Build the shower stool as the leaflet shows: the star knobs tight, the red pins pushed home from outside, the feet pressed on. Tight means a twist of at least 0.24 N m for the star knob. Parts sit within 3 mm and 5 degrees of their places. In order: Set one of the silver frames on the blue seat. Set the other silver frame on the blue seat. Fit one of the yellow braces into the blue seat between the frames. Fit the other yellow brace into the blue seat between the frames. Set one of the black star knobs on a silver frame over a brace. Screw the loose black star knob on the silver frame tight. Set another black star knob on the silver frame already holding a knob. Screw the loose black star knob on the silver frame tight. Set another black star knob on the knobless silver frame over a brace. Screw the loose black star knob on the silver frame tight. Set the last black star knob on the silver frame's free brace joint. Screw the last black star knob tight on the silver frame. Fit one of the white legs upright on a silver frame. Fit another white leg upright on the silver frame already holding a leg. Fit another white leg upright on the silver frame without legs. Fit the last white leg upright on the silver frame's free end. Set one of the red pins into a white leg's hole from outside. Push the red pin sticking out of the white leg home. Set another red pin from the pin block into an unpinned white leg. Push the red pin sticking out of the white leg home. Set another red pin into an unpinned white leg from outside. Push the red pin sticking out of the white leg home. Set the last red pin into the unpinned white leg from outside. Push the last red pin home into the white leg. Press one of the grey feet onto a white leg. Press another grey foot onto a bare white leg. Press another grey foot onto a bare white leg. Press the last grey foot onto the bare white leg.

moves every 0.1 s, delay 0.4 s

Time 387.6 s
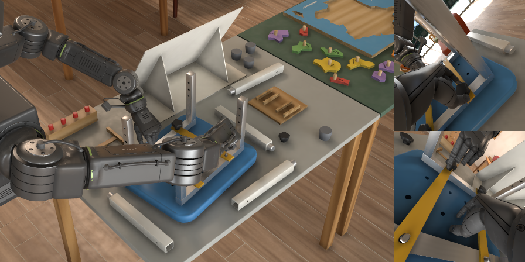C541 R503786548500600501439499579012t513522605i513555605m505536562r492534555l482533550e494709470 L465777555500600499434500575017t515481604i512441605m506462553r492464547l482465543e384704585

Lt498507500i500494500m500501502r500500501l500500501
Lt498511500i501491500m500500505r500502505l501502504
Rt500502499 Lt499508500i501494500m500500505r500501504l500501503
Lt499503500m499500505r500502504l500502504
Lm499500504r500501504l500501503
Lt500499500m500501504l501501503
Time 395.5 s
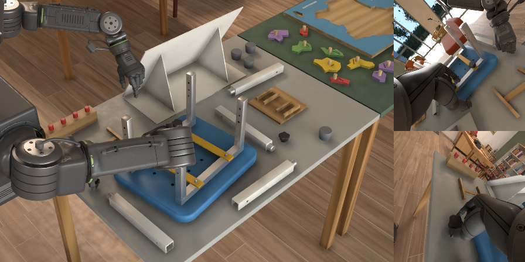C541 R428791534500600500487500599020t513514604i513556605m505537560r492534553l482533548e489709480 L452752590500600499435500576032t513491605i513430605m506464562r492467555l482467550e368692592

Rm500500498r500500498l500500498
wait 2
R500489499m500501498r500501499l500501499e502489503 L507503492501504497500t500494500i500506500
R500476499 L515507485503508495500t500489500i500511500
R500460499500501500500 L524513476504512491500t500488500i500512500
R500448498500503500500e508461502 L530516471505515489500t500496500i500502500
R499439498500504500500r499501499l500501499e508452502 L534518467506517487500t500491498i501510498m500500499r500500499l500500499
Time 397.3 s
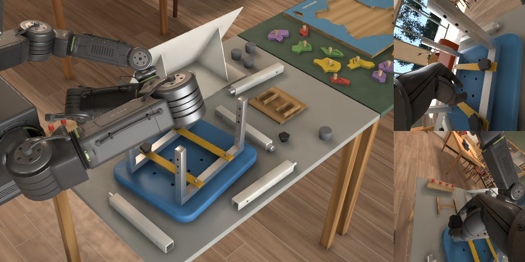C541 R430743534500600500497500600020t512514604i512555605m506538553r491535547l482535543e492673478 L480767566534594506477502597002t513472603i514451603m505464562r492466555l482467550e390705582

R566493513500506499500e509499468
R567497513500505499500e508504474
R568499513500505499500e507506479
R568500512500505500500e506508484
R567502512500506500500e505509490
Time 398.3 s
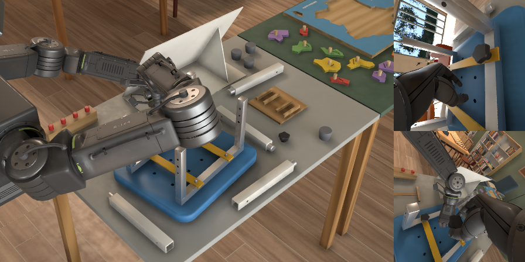C541 R481729544499600500514501599020t512514604i512555605m506538553r491535547l482535543e499663453 L486777561542590506487500599011t513477605i513444605m505464563r492466556l482467550e397713575

R548547509500507499500e501531520
R542552508500507499500e499532521
R537555508501506499500
R532553506500506499500
R527550505500505499500
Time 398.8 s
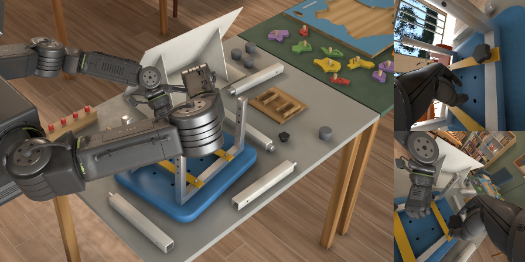C541 R504738549499600500522500598020t512514604i512555605m506538553r491535547l482535543e501672455 L486777561542590506487500599011t513477605i513444605m505464563r492466556l482467550e397713575

R520544504500504499500
R512538503
R505531502
R500524501500501499500
R498515500
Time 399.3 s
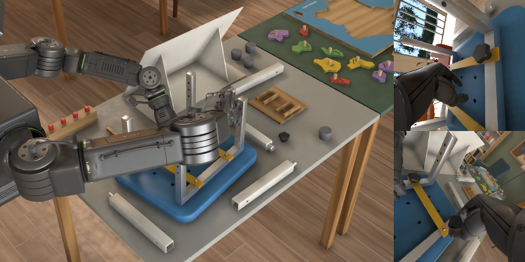C541 R522762553499600500531501595020t512514604i512555605m506538553r491535547l482535543e500686463 L486777561542590506487500599011t513477605i513444605m505464563r492466556l482467550e397713575

hold
hold
hold
hold
hold
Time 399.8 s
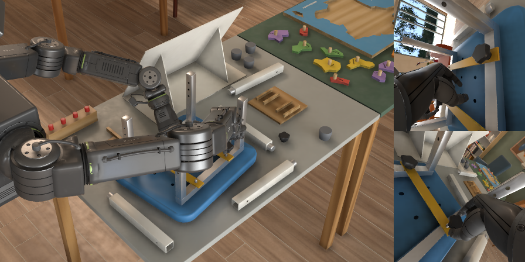C541 R525774554500600500533500594020t512514604i512555605m506538553r491535547l482535543e498696467 L486777561542590506487500599011t513477605i513444605m505464563r492466556l482467550e397713575

hold
R497498500
hold
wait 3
R498501499
R498504499e498503505
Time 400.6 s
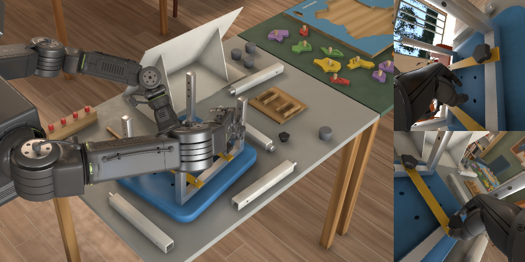C541 R524774554500600500533500594020t512514604i512555605m506538553r491535547l482535543e498696467 L486777561542590506487500599011t513477605i513444605m505464563r492466556l482467550e397713575

R498505499e498504506
R498504499
R498503499
R498502500
hold
hold
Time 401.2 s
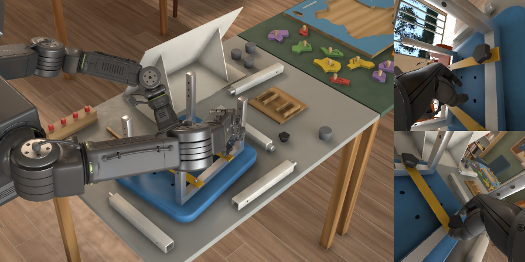C541 R524775554500600500533500594020t512514604i512555605m506538553r491535547l482535543e498696468 L486777561542590506487500599011t513477605i513444605m505464563r492466556l482467550e397713575

R498499499
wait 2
R498500499500502500500
R498500499500507500500
R499500499500513500500
R499500499500518500500
R499500499500521500500
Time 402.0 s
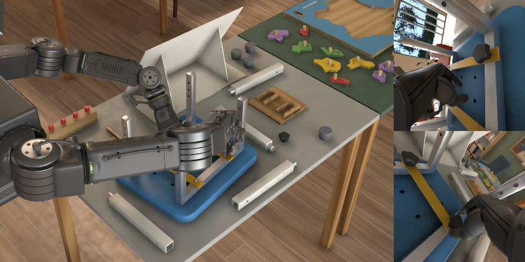C541 R524776554500600500533500594020t512514604i512556605m506538553r491535547l482535543e497697468 L486777561542590506487500599011t513477605i513444605m505464563r492466556l482467550e397713575

R499500498500523500500
R499500498500524500500
R500500498500524499500
R500500499500524499500
R500501499500523499500
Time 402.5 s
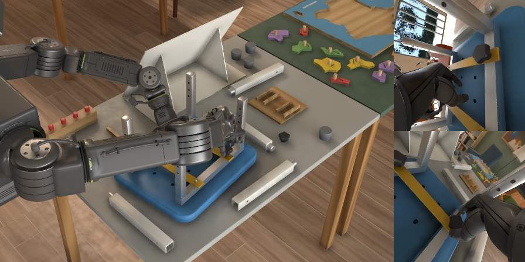C541 R524776554500600500550500587020t511515604i512556605m506538553r491535547l482535543e497694470 L486777561542590506487500599011t513477605i513444605m505464563r492466556l482467550e397713575

R500501499500521500500
R499500499500517500500
R499500499500512500500
hold
R499500499
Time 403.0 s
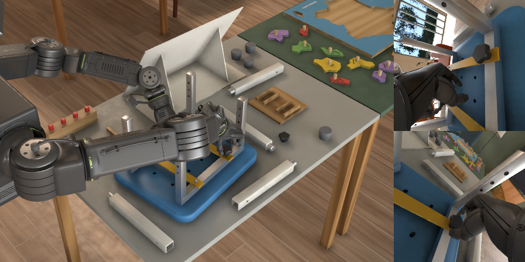C541 R525776554500600500574500567020t511515604i512556605m506538553r491535547l482535543e496695473 L486777561542590506487500599011t513477605i513444605m505464563r492466556l482467550e397713575

hold
hold
Rt501508499i501492498 L499507500
Rt499500500i500499500 L499516500
Rt500499500i500501500 L498522499
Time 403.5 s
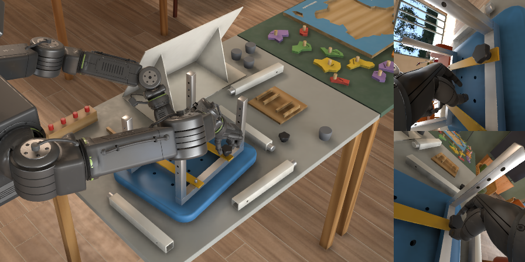C541 R525776553500600500586500551020t511515604i512556605m506538553r491535547l482535543e494695475 L486777561542590506487500599011t513477605i513444605m505464563r492466556l482467550e397713575

Rt500499500i500502500 L498523499500501500500
R499500499500496500500t500498500i500502500 L498519499
R499499499500490500500t500497500i500502500 L499514499
R499499499500484500500t501492500i500511500m500499503r500500502l500500502 L499510499
R499498499500480500500t501488500i500516500m500499506r500499503l500499503 L499508499
R500499499500478500500t501486500i500519500m500499506r501498504l501498505e504499493
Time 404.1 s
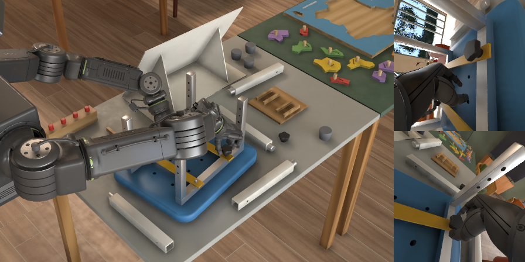C541 R525776553500600500586500551022t511513604i512558605m506538553r491535547l482535543e494695475 L486784561542591506487500599011t513477605i513444605m505464563r492466556l482467550e398717572

R501501500500477500500t501491500m500500505r500499505l500499502 Le505501495
R501501500500477501500t501497500m500500504l500500501 Li500500501
R501500500500477501500r500501503l500500501 L499507500500500501500t502493499i501504500m500500499
R500500499501477501500r500500502 Lt502485496i502512497m500500497r500500498l500500498
R500500499501478500500 Lt503480494i503517494
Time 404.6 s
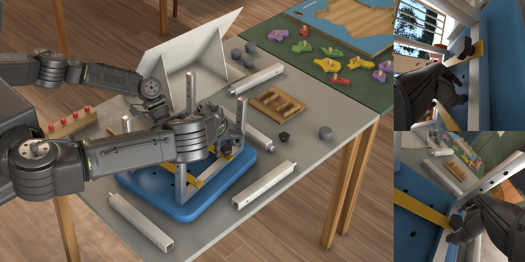C541 R524776553500600500573500569042t512501604i512574605m506536558r492534550l482534546e496695472 L486787561543590506487500599011t512478604i512445605m505464563r492466556l482467550e399719570

R498500496501481500500l500500501 Lt502489496i502512496m500500497r500500497l501500498
R497499493500485499500l500500501 Lt499511503i499496501m500500502r500500501l500500501
R494499490l501500501e505498489 Li499494502m500500502
R493499489500496500500l501500501e505493491 Li499493502
R494499491 Lt500508502m500500501l500500501
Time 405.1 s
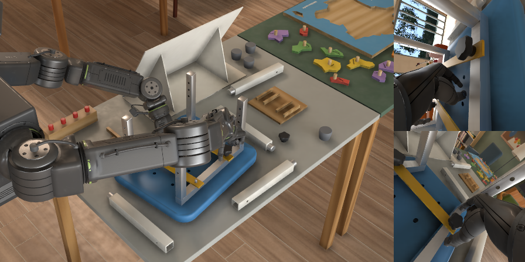C541 R525776553499600500546500589048t513498604i512580605m506536562r492534555l482533548e497696469 L486787560542590505487501599000t513466601i513448604m505464560r492466554l482467548e400719570

Rl500500501 L499507501t501508502i500495502
Lt501508502
Lt501509502i500495502
hold
Lt502508501i500494502
